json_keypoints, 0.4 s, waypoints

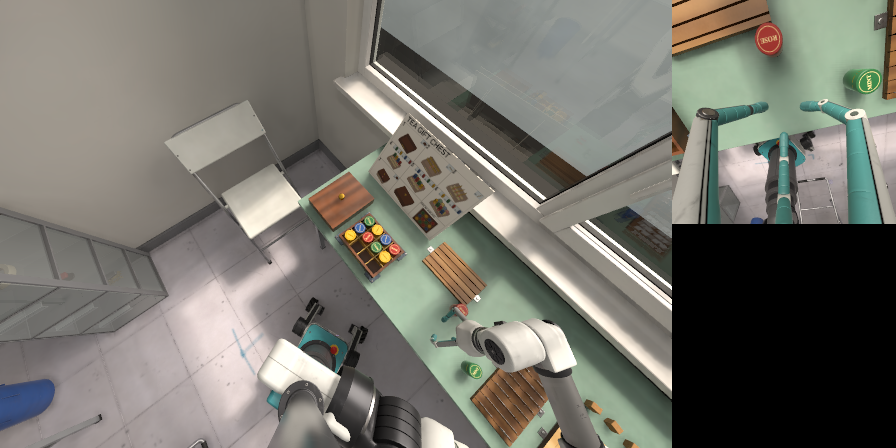R 370 -315 102, 1 1 -100, -93 -37 -1, 56, tips 0 -34 200, 30 18 200, -29 17 200. Base. Camera 256 18 908, 31 18 -93, 49 -87 -1
{"arm": {"points": [369.1, -316.8, 222.2, 404.8, -301.4, 102.6, 334.6, -329.1, 101.8], "thumb": [0.0, -34.0, 199.6], "index": [29.7, 17.5, 200.0], "middle": [-29.4, 17.1, 199.9]}, "base": [0.0, 0.0, 0.000]}

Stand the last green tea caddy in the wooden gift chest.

{"arm": {"points": [314.2, -463.5, 205.5, 349.2, -449.7, 85.5, 279.2, -477.3, 85.5], "index": [29.6, 17.6, 200.0], "middle": [-29.3, 17.1, 199.9]}}
